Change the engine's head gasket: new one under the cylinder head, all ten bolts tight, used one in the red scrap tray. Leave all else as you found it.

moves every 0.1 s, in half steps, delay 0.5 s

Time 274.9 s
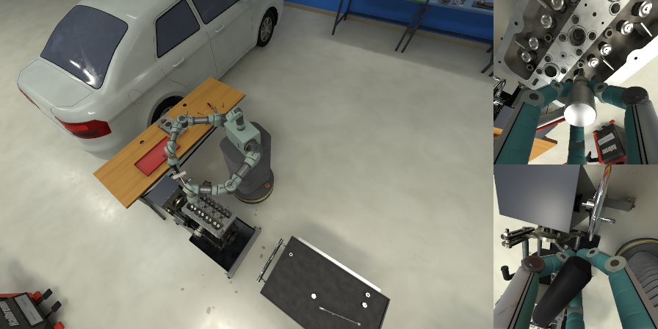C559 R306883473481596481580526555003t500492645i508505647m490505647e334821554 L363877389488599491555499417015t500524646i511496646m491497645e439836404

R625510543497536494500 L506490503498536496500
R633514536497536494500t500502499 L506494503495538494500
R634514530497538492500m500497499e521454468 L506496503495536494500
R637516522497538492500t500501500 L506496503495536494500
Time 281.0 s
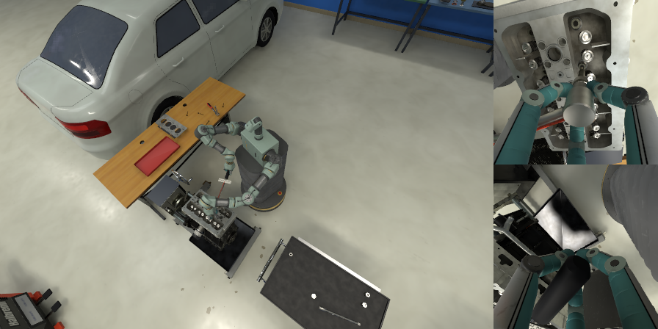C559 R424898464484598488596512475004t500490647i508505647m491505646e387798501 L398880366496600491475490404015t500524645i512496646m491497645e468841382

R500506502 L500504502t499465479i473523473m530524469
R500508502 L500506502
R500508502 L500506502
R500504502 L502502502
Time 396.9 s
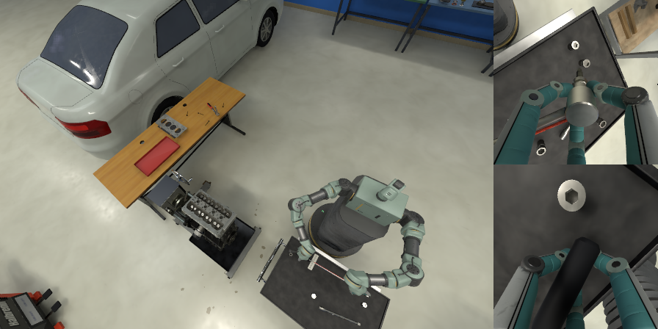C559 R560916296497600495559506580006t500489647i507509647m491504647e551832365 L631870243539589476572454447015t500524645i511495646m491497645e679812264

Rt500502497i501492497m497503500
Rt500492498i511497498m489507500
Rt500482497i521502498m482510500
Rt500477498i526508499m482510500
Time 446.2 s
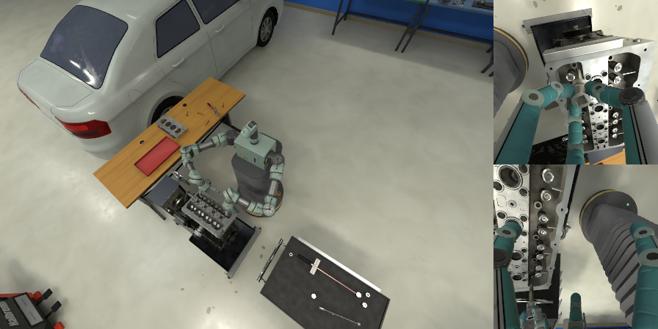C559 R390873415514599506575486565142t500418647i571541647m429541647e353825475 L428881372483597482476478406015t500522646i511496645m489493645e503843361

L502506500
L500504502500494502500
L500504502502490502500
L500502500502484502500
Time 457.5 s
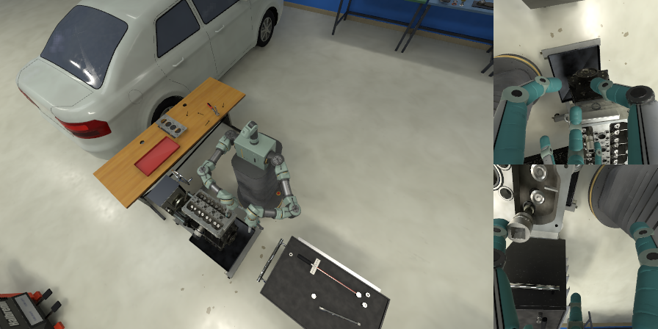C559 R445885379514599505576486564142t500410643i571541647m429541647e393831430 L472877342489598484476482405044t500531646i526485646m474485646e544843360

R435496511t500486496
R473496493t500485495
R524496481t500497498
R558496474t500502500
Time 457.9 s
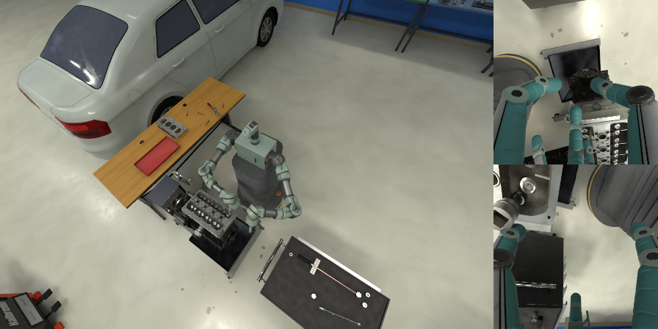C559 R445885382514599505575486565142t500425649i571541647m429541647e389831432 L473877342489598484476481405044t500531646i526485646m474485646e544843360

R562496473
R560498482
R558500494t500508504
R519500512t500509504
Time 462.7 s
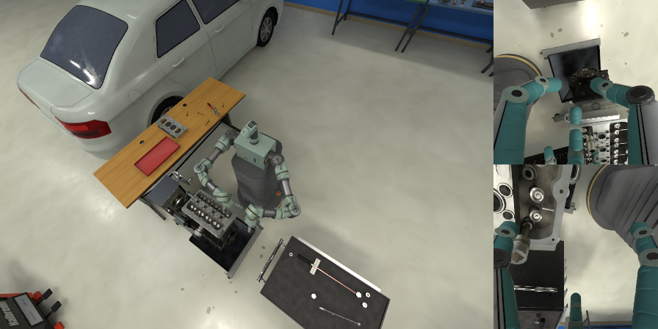C559 R436884385514599505575486564142t500415646i571541647m429541647e384831436 L471877342489598484476482405044t500531646i526485646m474485646e544843360

R443496532t500501500
R439496535t500498499
R432496527t500491497
R433496511t500485495
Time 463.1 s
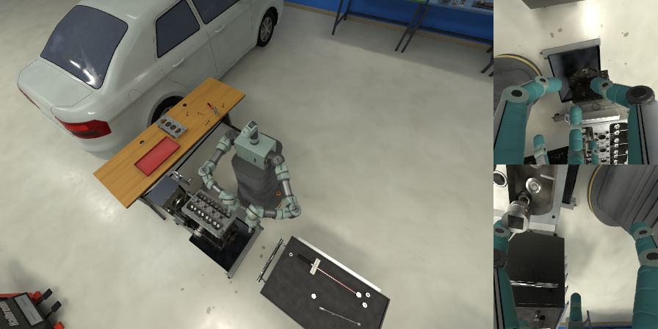C559 R448885380514599505575486564142t500417646i571541647m429541647e393830430 L472877342489598484476482405044t500531646i526485646m474485646e544843360

R471496491t500483494
R522498480t500494498
R558498474t500501501
R562496473
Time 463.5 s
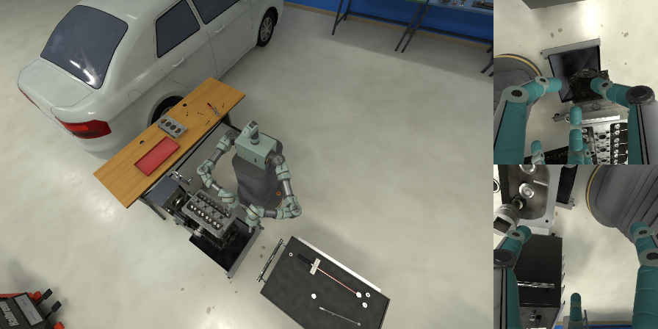C559 R442884385514599505574486565139t500431650i571541647m429541647e385830435 L473876342489598484476481405044t500531646i526485646m474485646e544843360

R563496483t500507503
R560500496t500512505
R526500513t500515506
R477498527
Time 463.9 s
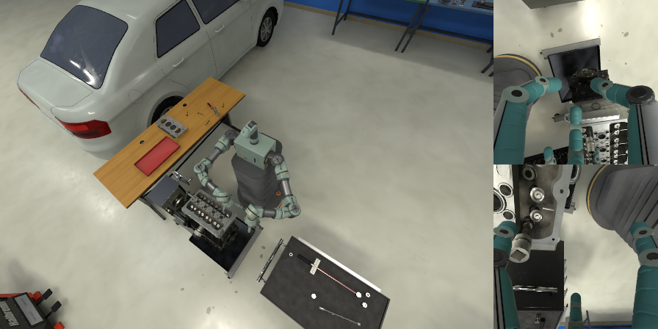C559 R436884384515599505575486564142t500414645i571541647m429541647e384830436 L471877342489598484476482405044t500531646i526485646m474485646e544843360

R443496534t500501500
R437496535t500497499
R432498525t500491497
R435496511t500485495
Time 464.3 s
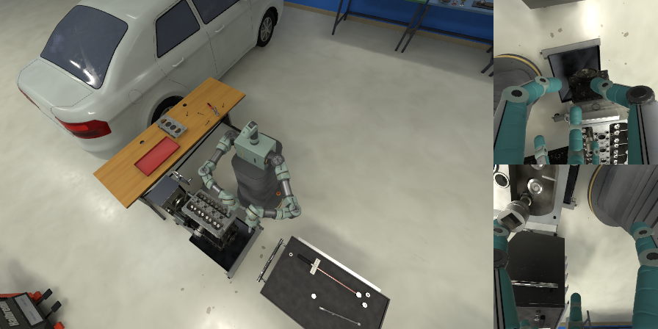C559 R447884380514599505575486564142t500413645i571541647m429541647e393830430 L472877342489598484476482405044t500531646i526485646m474485646e544843360

R473496493t500484494
R524498481t500496499
R558498474t500501501
R562496473
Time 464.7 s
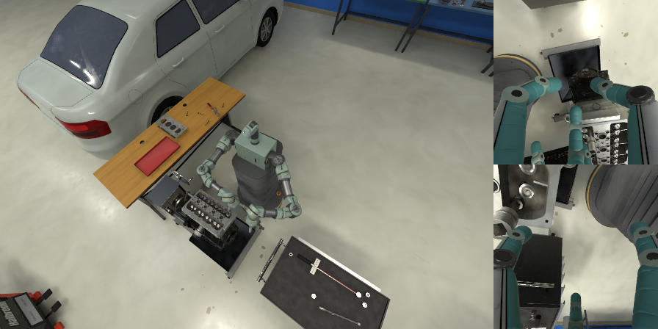C559 R442884385514599505574486565140t500431650i571541647m429541647e385830436 L473876342489598484476481405044t500531646i526485646m474485646e544843360

R558498482t500503501
R558500494t500508503
R521502512t500510504
R474498523t500503501
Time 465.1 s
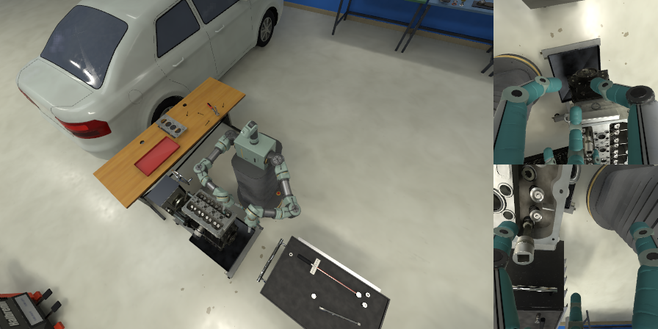C559 R438884384514599505575486564142t500415645i571541647m429541647e386830434 L471877342489598484476482405044t500531646i526485646m474485646e544843360

R443496532
R439496535t500498500
R434496527t500494498
R431496515t500489496
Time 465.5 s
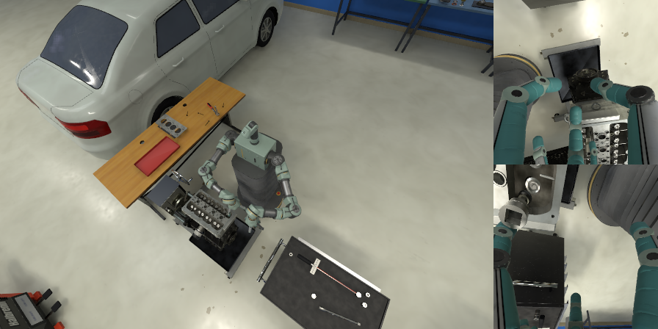C559 R448884380514599505575486564142t500417646i571541647m429541647e393829430 L472877342489598484476481405044t500531646i526485646m474485646e544843360

R450494503t500488495
Rt500497499
Rt500501501
Rt500503501
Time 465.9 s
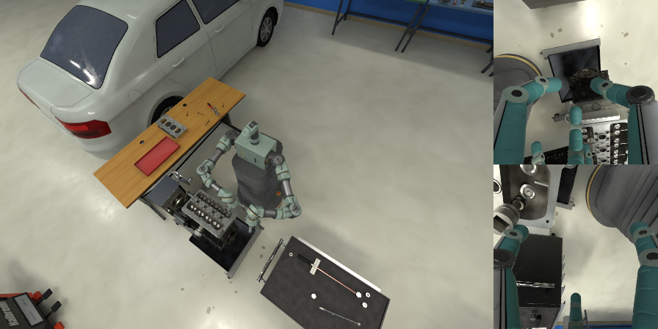C559 R443884384515599505574486565142t500427650i571541647m429541647e387830434 L473877342489598484476481405044t500531646i526485646m474485646e544843360

hold
R498498504
hold
R510498497
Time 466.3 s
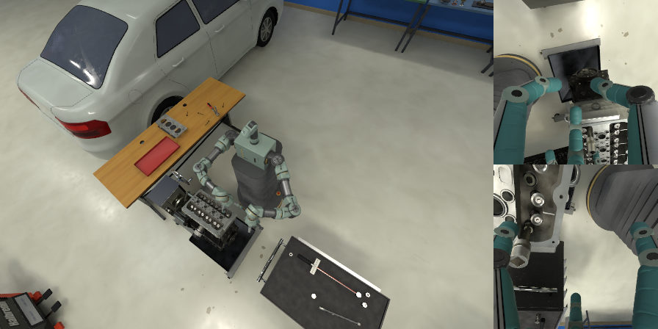C559 R433884386514599505575486564142t500415646i571541647m429541647e381829438 L471877342489598484476482405044t500531646i526485646m474485646e544843360

R535498488
R554498478
R562498473e555510464
R558498476
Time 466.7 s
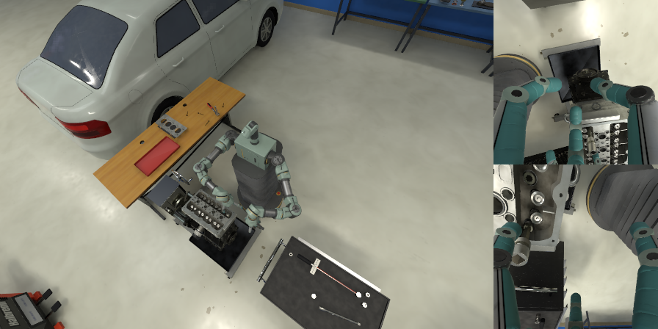C559 R434883386514599505575486564142t500418647i571541647m429541647e381829438 L472877342489598484476481405044t500531646i526485646m474485646e544843360

R565500485
R546500501t500510505
R502500520t500511505
R459496530t500504502
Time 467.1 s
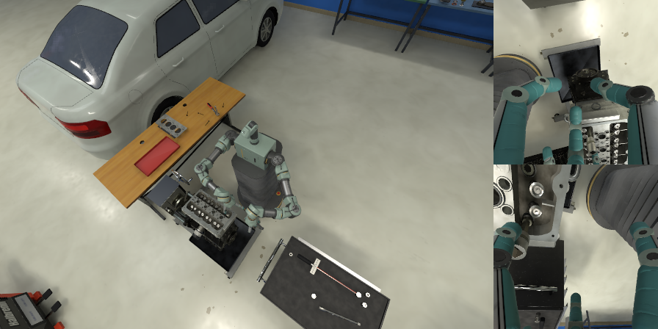C559 R439884383514599505576486564142t500416646i571541647m429541647e387829434 L472877342489598484476481405044t500531646i526485646m474485646e544843360

R437496537t500499500
R435496531t500496498
R428496520t500489496
R450496499t500484494
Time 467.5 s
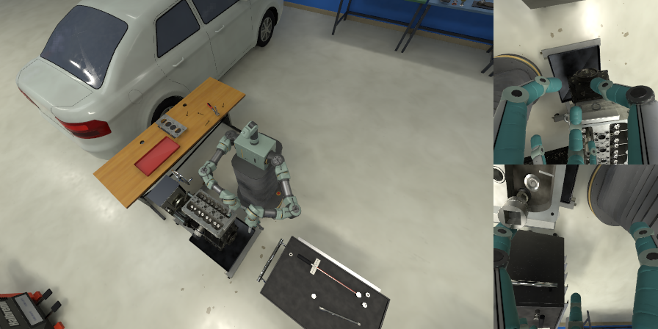C559 R448884380514599505575486564142t500416646i571541647m429541647e393830430 L472877342489598484476482405044t500531646i526485646m474485646e544843360

R500496484t500489495
R544498477t500499499
R562496473t500503501
R560496478
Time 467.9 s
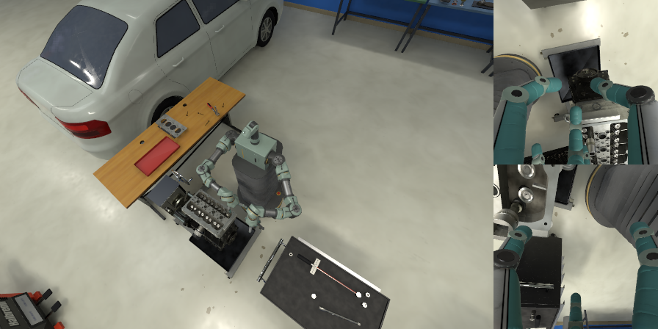C559 R442884386514599505574486565140t500430651i571541647m429541647e386830435 L473876342489598484476481405044t500531646i526485646m474485646e544843360

R565498487t500509504
R547500505t500513506
R502500522t500515507
R457496531t500505502
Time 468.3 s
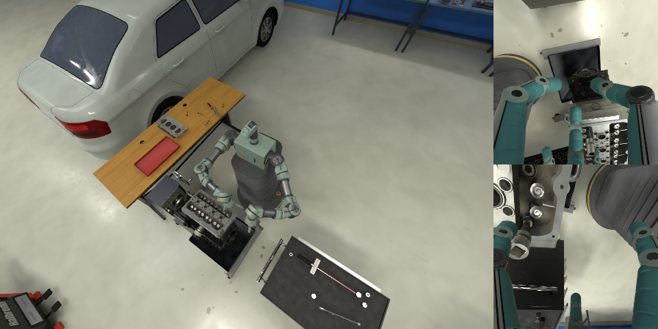C559 R439884383514599505576486564142t500412644i571541647m429541647e387830434 L472877342489598484476482405044t500531646i526485646m474485646e544843360

R437496535t500499500
R437498529t500494498
R431498517t500489496
R454496501t500486495
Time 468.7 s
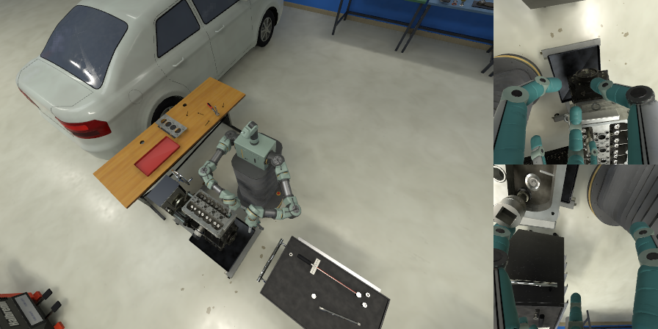C559 R448884380514599505575486564142t500416646i571541647m429541647e393829430 L472877342489598484476482405044t500531646i526485646m474485646e544843360

R503496488t500494498
R544496479t500500499
R562496473t500503501
R560496476
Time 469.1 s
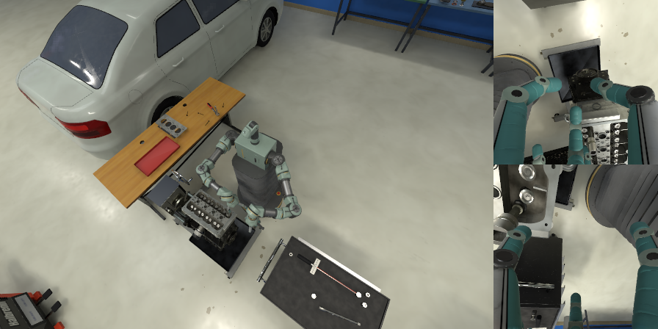C559 R440883386514599505575486565142t500425650i571541647m429541647e384830436 L472876343489598484476481405044t500531646i526485646m474485646e544843360

R563500485
R542502502t500510504
R498500518t500508503
R457496529t500502501
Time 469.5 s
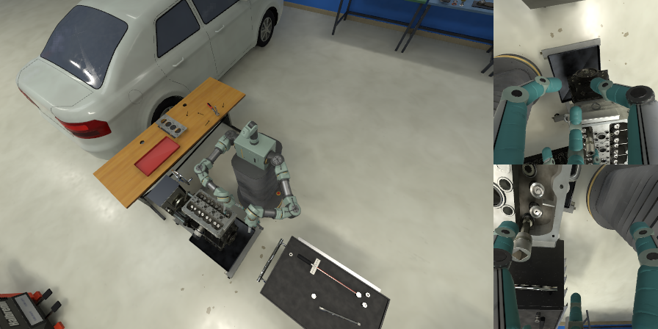C559 R438883384514599505575486564142t500416646i571541647m429541647e385829435 L472877342489598484476482405044t500531646i526485646m474485646e544843360

R439496536t500499500
R437496533t500497499
R430496521t500491497
R450496501t500486495
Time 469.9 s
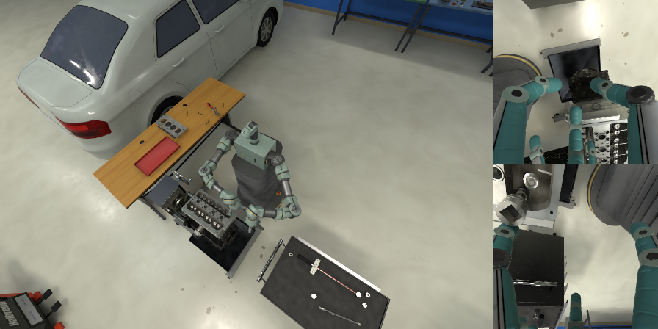C559 R448884380514599505575486564142t500417646i571541647m429541647e393829430 L472877342489598484476482405044t500531646i526485646m474485646e544843360

R501496486
R544498477t500499500
R561496471t500502501
R560498478
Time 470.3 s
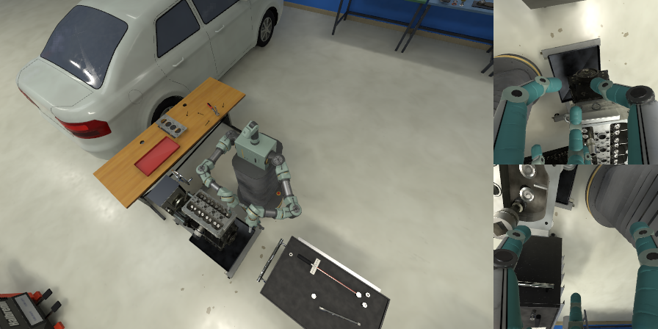C559 R442883385514599505574486565141t500429650i571541647m429541647e386829435 L473877342489598484476481405044t500531646i526485646m474485646e544843360

R565500487t500508503
R545500505t500512505
R500498520t500513505
R457496531t500504501
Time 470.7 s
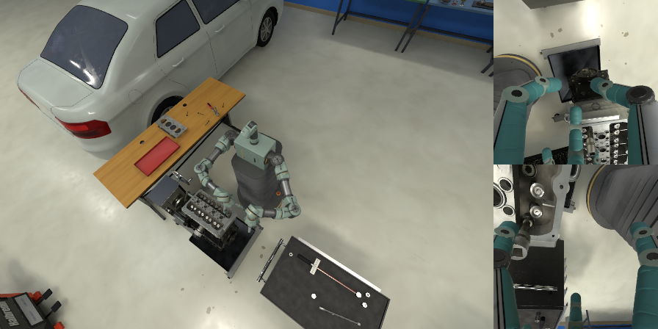C559 R438883384514599505575486564142t500415646i571541647m429541647e385829435 L471877342489598484476482405044t500531646i526485646m474485646e544843360

R439496535t500499500
R433498531t500494498
R425498518t500486496
R448498499t500482494
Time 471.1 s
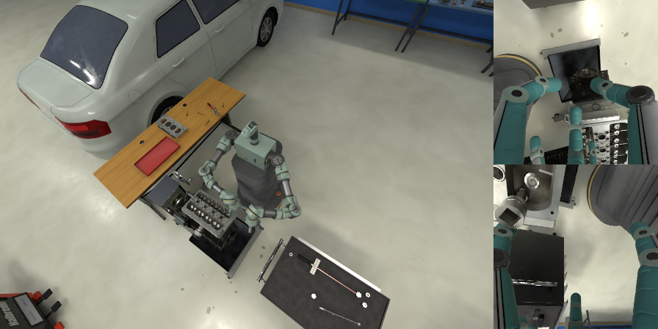C559 R448883380514599506575486564142t500417646i571541647m429541647e393829430 L472877342489598484476482405044t500531646i526485646m474485646e544843360

R498498484t500484494
R546498477t500498499
R564496473t500503501
R562496477t500505502
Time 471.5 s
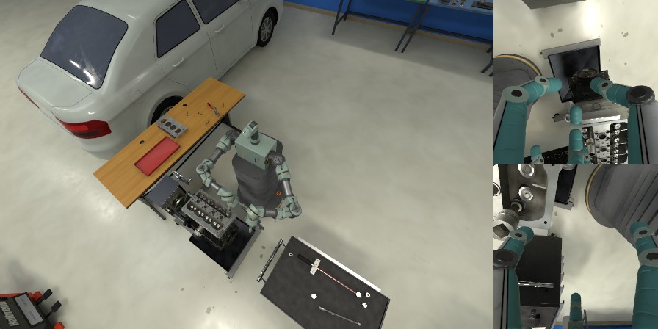C559 R441883386514599505575486565140t500431651i571541647m429541647e383829436 L473876343489598484476481405044t500531646i526485646m474485646e544843360

R563498487t500509504
R541500504t500513505
R494498519t500507503e492514503
R455496529t500501500e460510522
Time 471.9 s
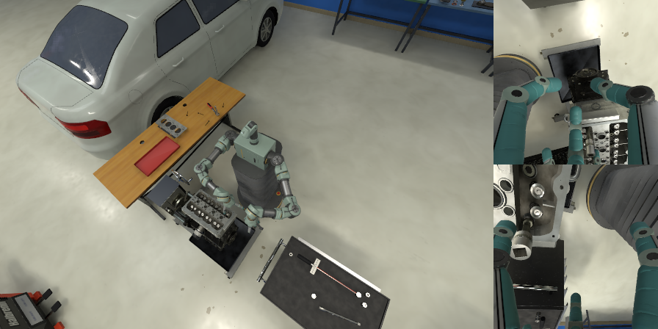C559 R438883384514599505575486564142t500413645i571541647m429541647e385829435 L471877342489598484476482405044t500531646i526485646m474485646e544843360

R439496535t500498500e445512534
R439496531t500497499
R432496521t500491497
R441496508t500487495
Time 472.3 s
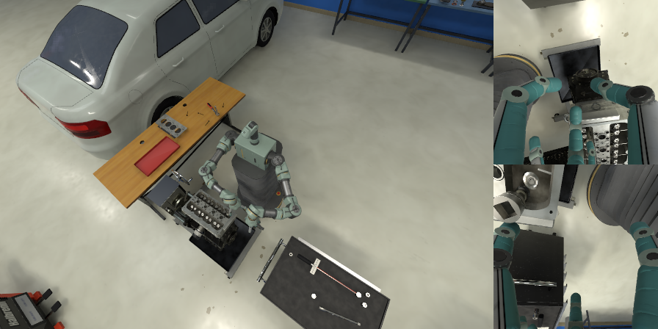C559 R448883380514599505575486564142t500418647i571541647m429541647e393828430 L472877342489598484476481405044t500531646i526485646m474485646e544843360

Rt500494497
R490496501t500499500
Rt500502501
hold
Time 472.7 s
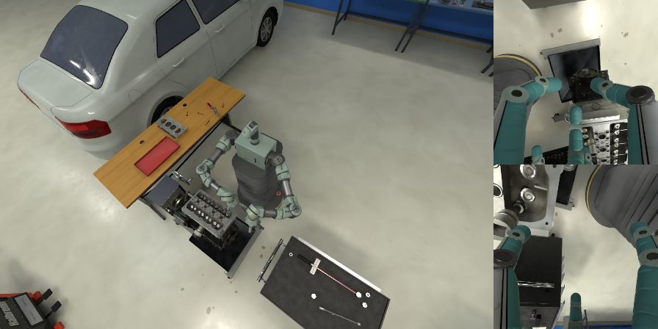C559 R442883385514599505574486565142t500428650i571541647m429541647e386830435 L473877342489598484476481405044t500531646i526485646m474485646e544843360

hold
hold
R521500494
R545500483
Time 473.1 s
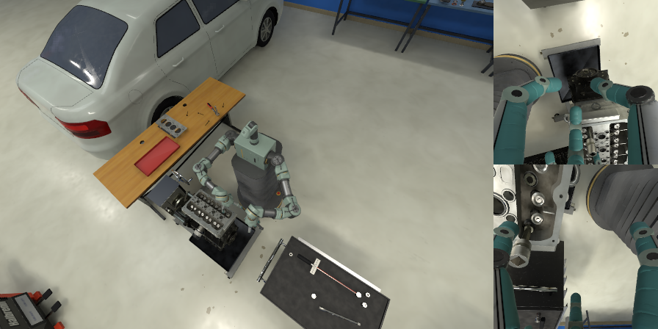C559 R434883386514599505575486564142t500416646i571541647m429541647e381830438 L472877342489598484476482405044t500531646i526485646m474485646e544843360

R562500473
R559498472
R562498479
R562498494t500508504
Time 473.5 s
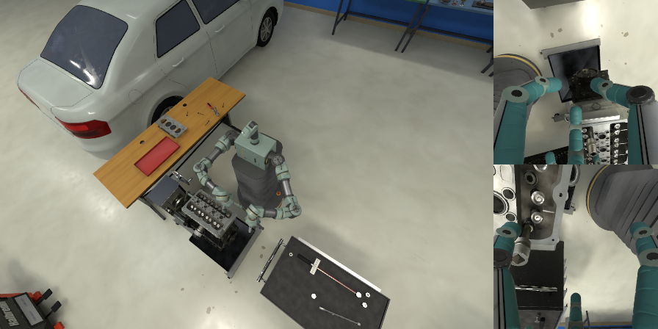C559 R434882386514599505575486564142t500418647i571541647m429541647e382829438 L472877342489598484476481405044t500531646i526485646m474485646e544843360

R526498513t500511505
R479496526t500508503
R443496532t500501500
R437496535t500498499
